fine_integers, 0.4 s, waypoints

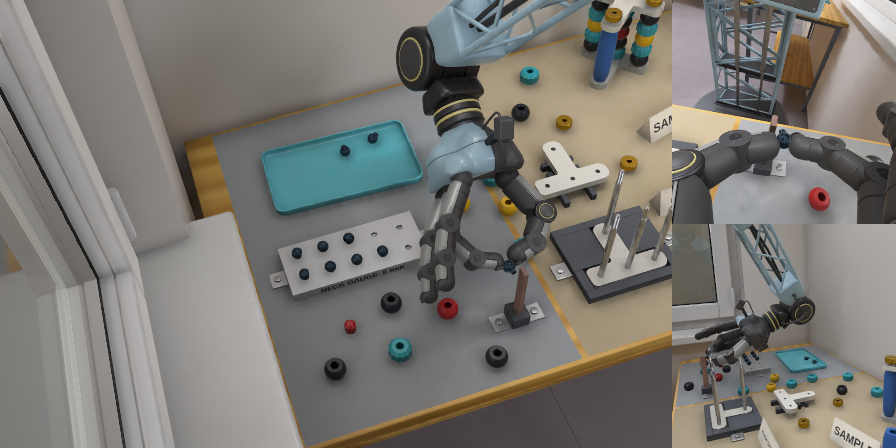R 503 209 879, -91 -6 -40, -14 98 16, 7, tips 0 -16 158, 30 95 176, 0 14 160, -30 95 176. Base. Camera -47 462 1715, 62 -6 -78, -19 -98 -8
50344,20904,87939,2447,-19717,-707,741,0,-1625,15804,3034,9521,17616,0,1446,16034,-3034,9504,17637,0,0,0

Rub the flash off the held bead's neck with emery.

50012,20536,87496,2490,-19751,-575,0,0,-762,15282,3034,9515,17621,0,-112,15164,-3034,9498,17642,-15,1,0
